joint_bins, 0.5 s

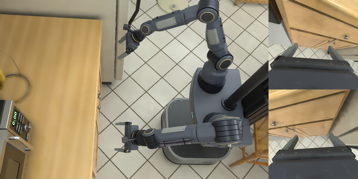R joints -15 29 -31 98 33 18 141, 603 -271 100, 62 11 -78, 0 -99 -14, 110. L joints -5 28 -14 101 31 13 146, 602 230 99, 64 -21 -74, 1 -96 28, 110. Torso joints 353. Camera 626 551 1352, -7 -42 -91, -100 0 8

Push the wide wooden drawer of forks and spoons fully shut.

done
